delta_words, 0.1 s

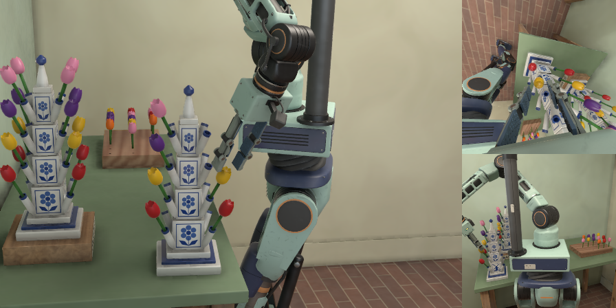R 9 377 1200, -37 88 29, -78 -12 -61, 42. Base. Camera 643, 1 29 96, 100 -3 0

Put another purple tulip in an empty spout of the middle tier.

R right 12 up 27 away 17 tipnear 1 cw 4 tipleft 1
